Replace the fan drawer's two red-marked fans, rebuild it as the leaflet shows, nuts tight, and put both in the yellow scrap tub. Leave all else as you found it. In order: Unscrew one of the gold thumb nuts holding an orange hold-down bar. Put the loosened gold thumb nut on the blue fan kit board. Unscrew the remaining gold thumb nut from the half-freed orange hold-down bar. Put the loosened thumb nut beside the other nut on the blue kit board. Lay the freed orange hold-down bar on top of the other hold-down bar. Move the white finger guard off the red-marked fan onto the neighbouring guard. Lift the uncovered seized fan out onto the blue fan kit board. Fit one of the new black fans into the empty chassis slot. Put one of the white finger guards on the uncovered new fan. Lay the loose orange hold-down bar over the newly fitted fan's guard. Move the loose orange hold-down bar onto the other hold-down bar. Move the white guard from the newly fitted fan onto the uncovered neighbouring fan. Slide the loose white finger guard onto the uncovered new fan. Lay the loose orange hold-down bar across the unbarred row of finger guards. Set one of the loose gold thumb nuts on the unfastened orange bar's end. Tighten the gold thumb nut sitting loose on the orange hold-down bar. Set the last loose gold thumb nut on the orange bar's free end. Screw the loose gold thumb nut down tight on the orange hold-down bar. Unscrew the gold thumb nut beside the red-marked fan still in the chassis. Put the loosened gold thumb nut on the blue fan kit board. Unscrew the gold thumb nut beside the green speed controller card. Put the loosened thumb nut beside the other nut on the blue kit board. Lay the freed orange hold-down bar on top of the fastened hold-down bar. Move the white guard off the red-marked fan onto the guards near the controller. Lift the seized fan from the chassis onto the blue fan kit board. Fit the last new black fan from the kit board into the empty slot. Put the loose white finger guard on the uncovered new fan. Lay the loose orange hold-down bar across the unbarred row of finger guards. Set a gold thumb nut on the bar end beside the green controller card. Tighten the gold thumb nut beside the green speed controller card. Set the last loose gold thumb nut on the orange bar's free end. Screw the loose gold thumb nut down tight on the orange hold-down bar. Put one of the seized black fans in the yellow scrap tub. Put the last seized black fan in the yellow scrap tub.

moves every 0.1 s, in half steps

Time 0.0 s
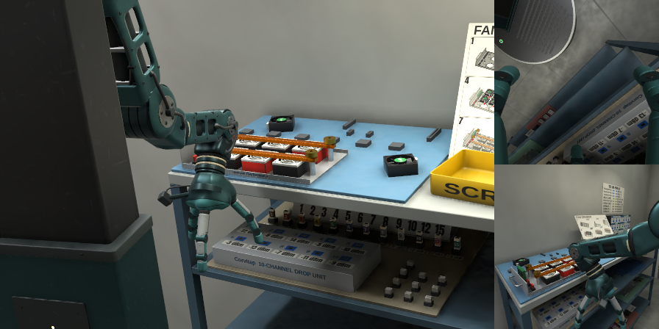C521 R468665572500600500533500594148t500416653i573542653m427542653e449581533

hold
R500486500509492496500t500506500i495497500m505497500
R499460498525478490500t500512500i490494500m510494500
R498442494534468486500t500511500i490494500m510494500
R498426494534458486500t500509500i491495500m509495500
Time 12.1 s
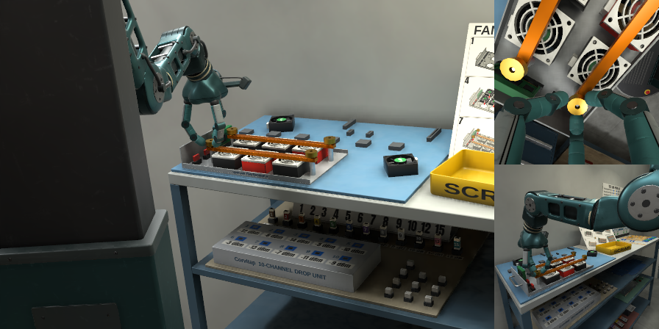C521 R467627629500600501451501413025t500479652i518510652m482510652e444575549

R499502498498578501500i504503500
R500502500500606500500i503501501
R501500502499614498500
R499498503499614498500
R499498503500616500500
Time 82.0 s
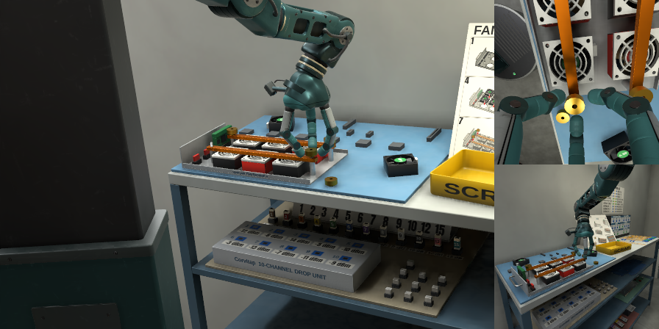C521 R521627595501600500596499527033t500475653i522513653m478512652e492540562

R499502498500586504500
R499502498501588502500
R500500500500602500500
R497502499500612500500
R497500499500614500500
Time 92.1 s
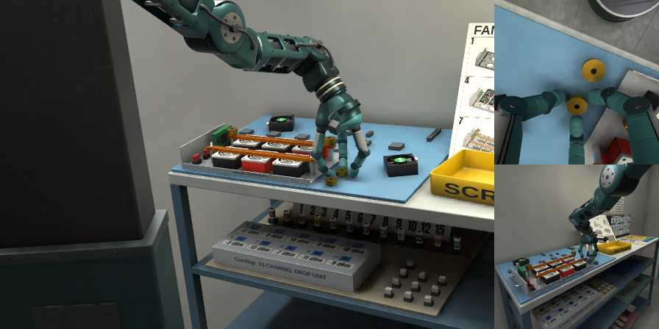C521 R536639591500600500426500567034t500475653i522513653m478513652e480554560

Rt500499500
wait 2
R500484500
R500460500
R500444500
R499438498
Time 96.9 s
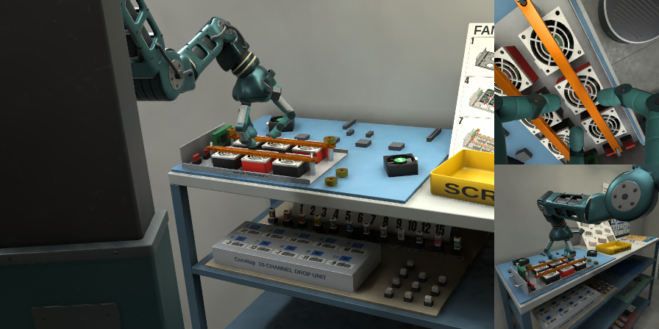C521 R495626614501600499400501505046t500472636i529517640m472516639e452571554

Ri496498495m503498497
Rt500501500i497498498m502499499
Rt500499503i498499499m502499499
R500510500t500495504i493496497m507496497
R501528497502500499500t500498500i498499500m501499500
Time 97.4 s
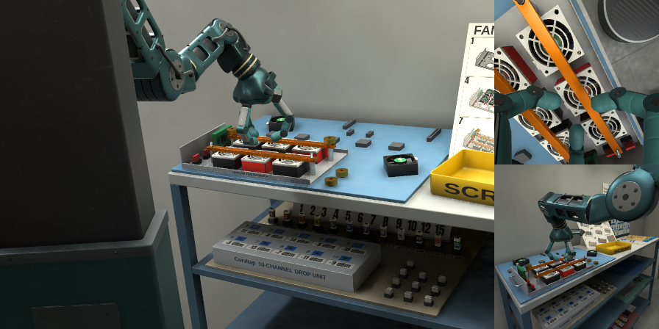C521 R495628614500600500400500505038t500470640i522513635m478513635e452571554

R501538497t500502497
R499540498
R500528500
R500514500t500501500
hold
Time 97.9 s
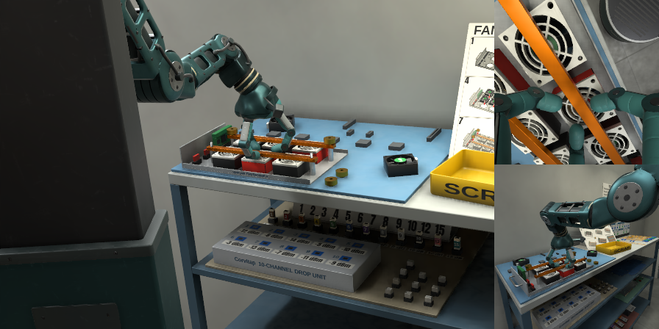C521 R495635614500600500400500505037t500473636i523513636m477513636e452572554

hold
Rt500503500i497499500m503498500
Rt500509500i493496500m508496500
R500504500t500512500i490494500m510494500
Rt500510500i490494500m510494500
Rt500497500i499500500m499500500
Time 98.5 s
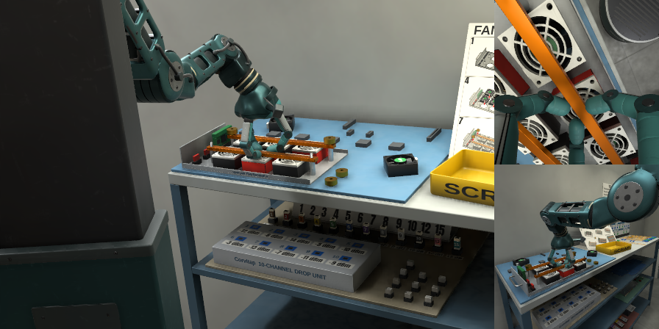C521 R495635613500600500400500505018t500484636i517510637m485508636e452572553

Rt500502495i490494492m508495492
R501504504t500510489i481489482m517490482
Rt500517486i476486476m522487477
Rt500513491i476486479m520488480
Rt500510495i477487484m517490486
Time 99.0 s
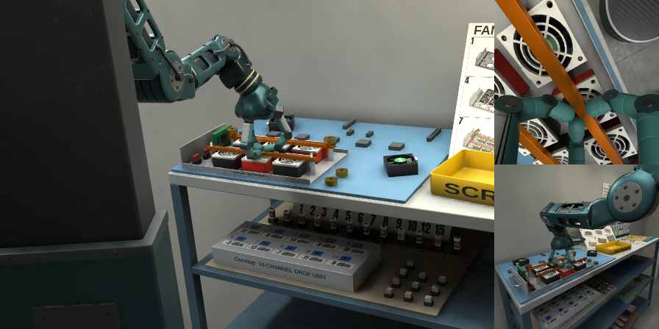C521 R496635614500600500400500505011t500489630i518510633m491505631e452572554

Rt500505498i479488488m512493491
hold
Ri478487486m512493489
Rt500507495i476486483m514492486
Rt500508493i474485479m516491483
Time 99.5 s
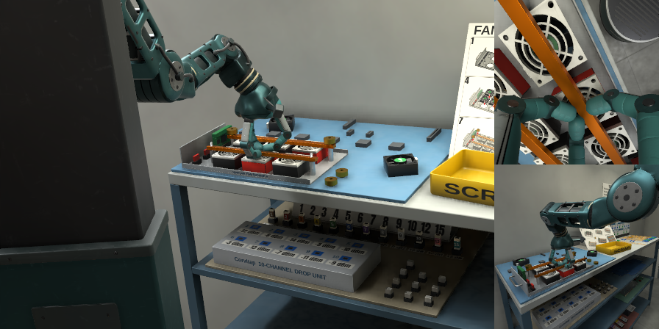C521 R496635614500600500400500505010t500490631i518510635m492505633e452572554

Rt500510492i472484477m518490481
R500494500
R500486500t500508493i474485480m516491484
R500476500t500509492i472484478m517490482
R499470498t500506494i474485481m514492485
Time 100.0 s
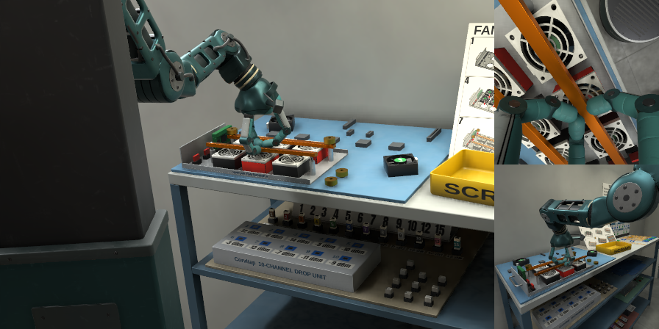C521 R496632614500600500400500505009t500492631i518511635m493504632e452572554

R499464498t500503497i478487486m510494490
R499464498t500502498i479488487m509495491
R501478502t500503496i477487485m511494489
R501492502t500505495i476486482m512493487
Ri475486481m513492486
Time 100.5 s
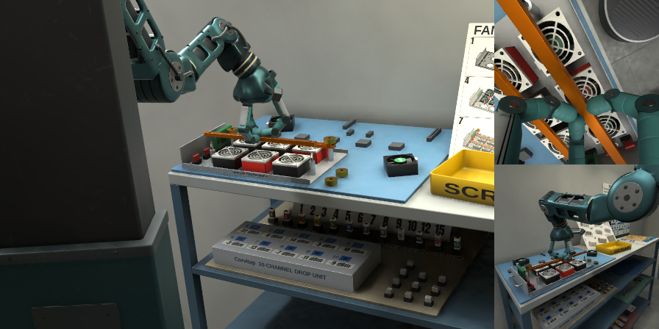C521 R496626614500600500400500505009t500491631i519511635m493504633e452572554

Ri475486482
R503496501
R509484512502500499500
R517476528503500497500
R532482550506502493500
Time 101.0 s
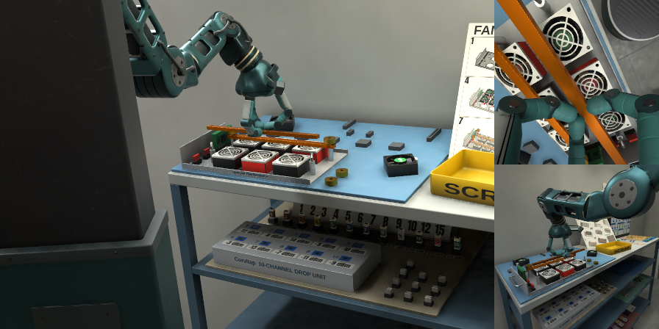C521 R497623616501600501400501505009t500491631i519511635m493504633e453570556

R543492567508502493500
R544502571508502493500
R539508562508502493500
R523520538
R509528514504500499500
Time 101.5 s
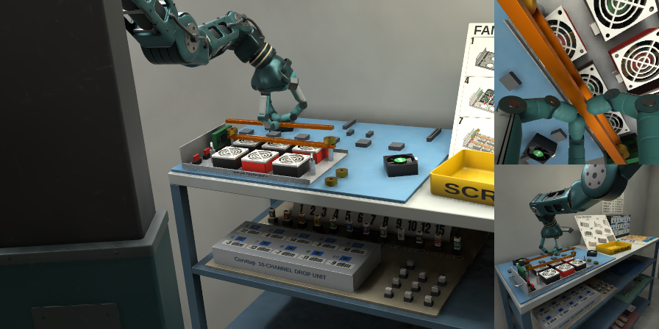C521 R507626632506600507400506507009t500491631i519511635m493504633e460559569

R503528501
R499520498
hold
hold
hold
R500500500
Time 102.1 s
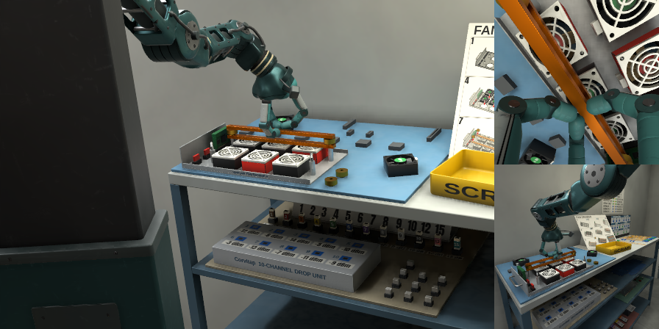C521 R507629632507599508400506507009t500491631i519511635m493504633e460558570

Rt500502499i479488488m509495492
Rt500488512i494497505m494503508
Rt500470519i513507514m474515518
Rt500464518i521512514m471517516
Rt500474510i525515512m467519513
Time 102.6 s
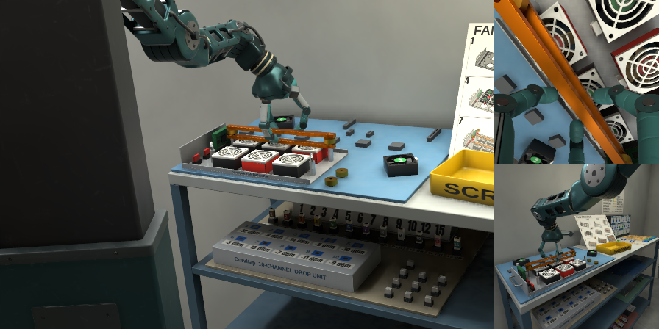C521 R507629632507599508400506507058t500461650i532518650m470517649e460558570

Ri514508505m484509505
Rt500497501i505503501m494504502
hold
Rt500499499
Rt500499500
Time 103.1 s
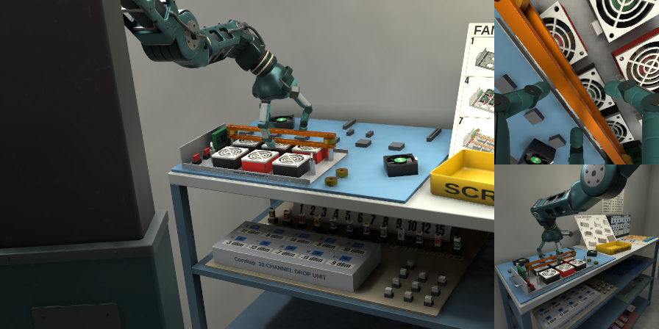C521 R507629632507599508400506507077t500454652i541524652m459524653e460558570

hold
hold
R500484500
R500458500
R500442500
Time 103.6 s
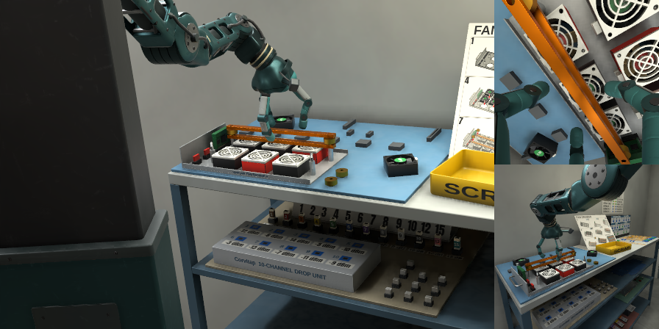C521 R507624632507599508400506507078t500453652i541524652m459524653e460559569

R499442498
R500458500
R500480500
hold
hold
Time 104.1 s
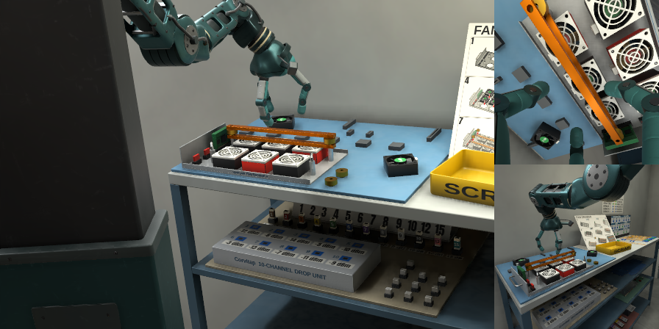C521 R507616632507599508400506507078t500453652i541524652m459524653e459560568

hold
B502500495
B508500481
B515499461
R503504503 B521499445
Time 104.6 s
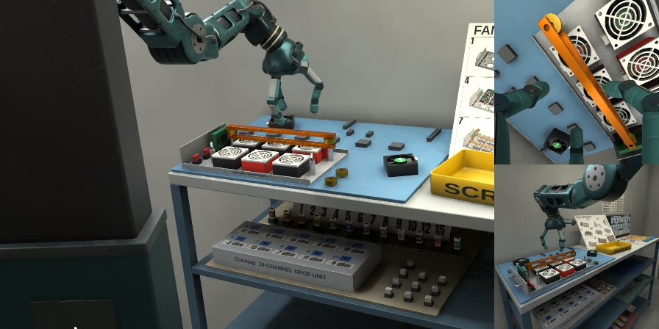C521 R517616630508599508401506514078t500453652i541524652m459524653e463559570

B525499438
R505504502 B525499439
B522499445
B515499459
R495496496 B508500479
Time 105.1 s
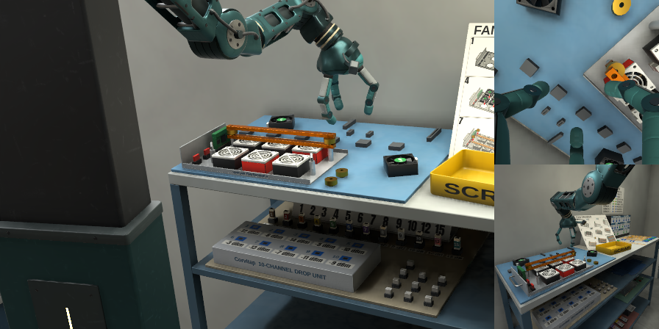C521 R545617623508599506406506532078t500453652i541524652m459524653e480559573

hold
R493496500
hold
hold
hold
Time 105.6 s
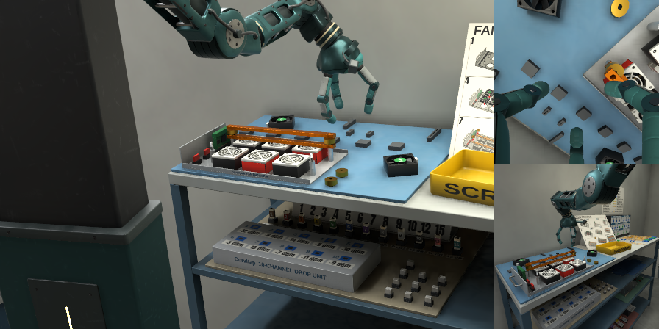C521 R544616623509599506406506532078t500453652i541524652m459524653e481559574

hold
hold
hold
R468498493501486504500
R437500488501472509500
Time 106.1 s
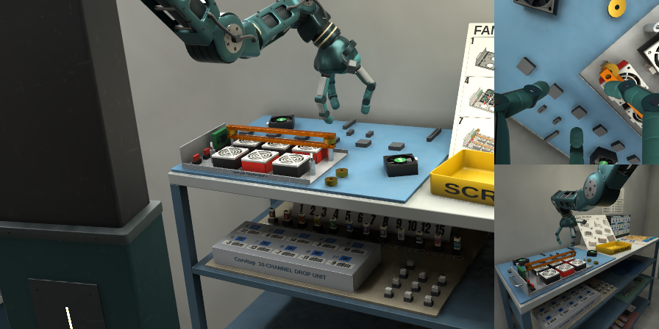C521 R540616622506600507404504526078t500453652i541524652m459524653e480561572

R410502484504460512500
R397500483505454514500
R387500480506450515500
R387500480509450516500
R388500482511450515500
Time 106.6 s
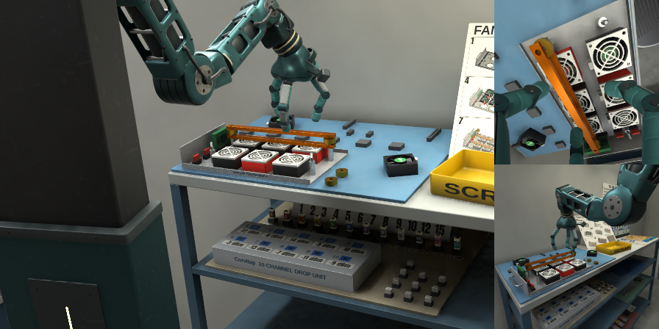C521 R514616618492599511401493489078t500453652i541524652m459524653e465575558

R391502482511450515500
R400514484512456513500
R418528485511464512500
R450542492507478507500
R478546496504490505500
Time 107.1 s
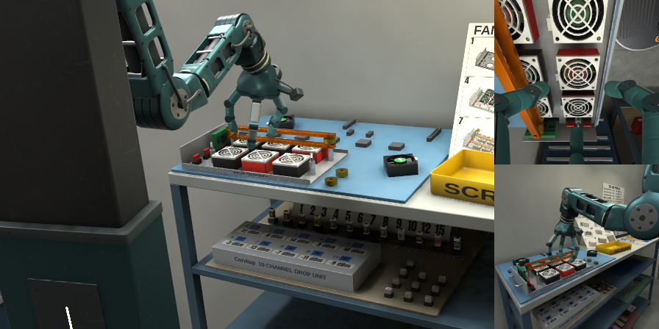C521 R491621614478596515412487454078t500453652i541524652m459524653e454581544

R493532500
hold
R501502502
hold
R502500499
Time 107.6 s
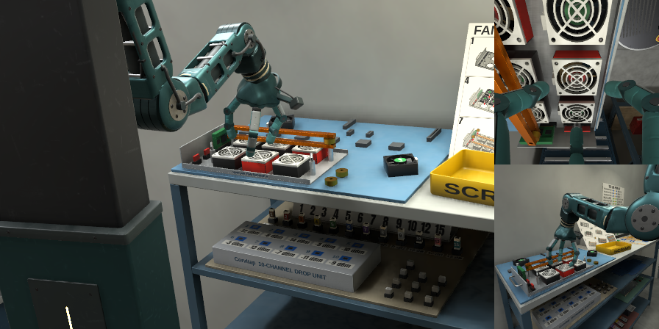C521 R490626614477596515413486453078t500453652i541524652m459524653e454582543

R503510498
R504522499
R504528499
R503526500
R500516500
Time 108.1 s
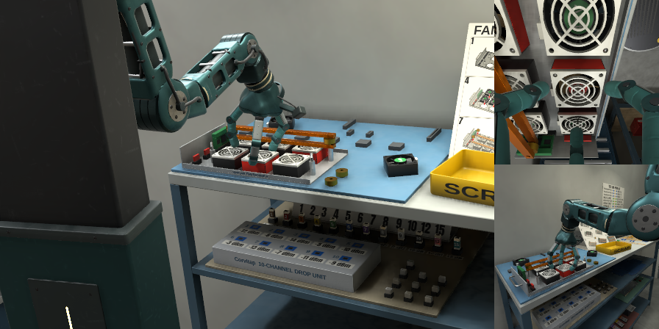C521 R491631614477596515413486453078t500453652i541524652m459524653e453582542

hold
hold
Rt500504500i495497500
hold
hold
R500500500i495497500
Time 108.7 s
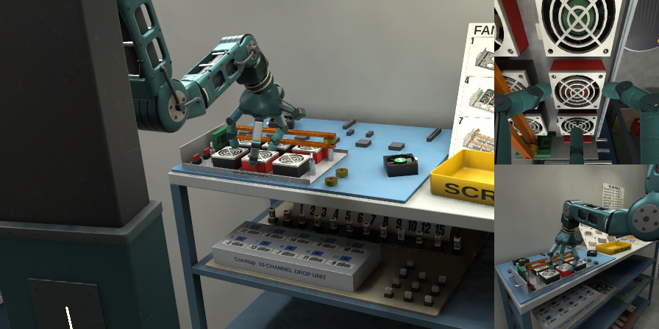C521 R491631614477596515413486453073t500457652i538522653m459524653e453582542

R500500500
hold
Rt500501500
Rt500502500
Rt500503500
hold
Rt500503500
hold
R500496500
R503478498
R511460495
